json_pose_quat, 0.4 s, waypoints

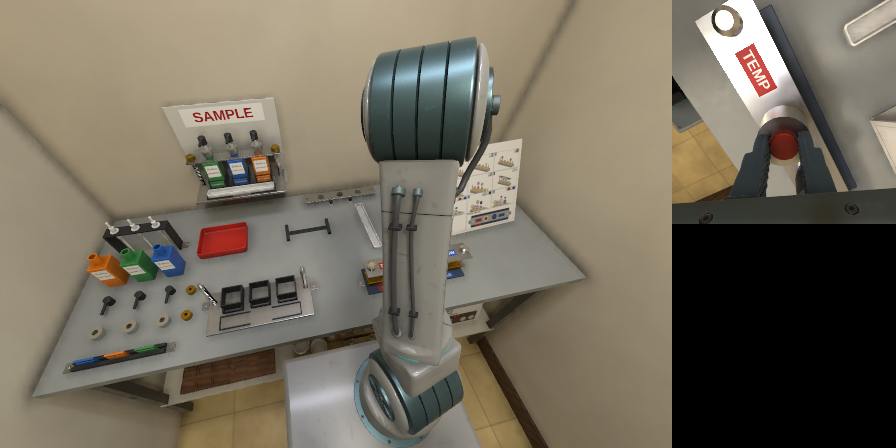R 373 -160 146, 0 0 -100, 93 -37 0, 23. Base. Head -12 49. Camera 0 134 736, 65 -13 -75, -20 -98 0
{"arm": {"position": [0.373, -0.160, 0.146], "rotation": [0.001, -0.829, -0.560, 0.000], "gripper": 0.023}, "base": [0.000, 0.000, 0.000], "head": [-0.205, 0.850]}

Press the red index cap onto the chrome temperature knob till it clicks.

{"arm": {"position": [0.373, -0.160, 0.147], "rotation": [0.001, -0.829, -0.559, 0.001], "gripper": 0.036}}
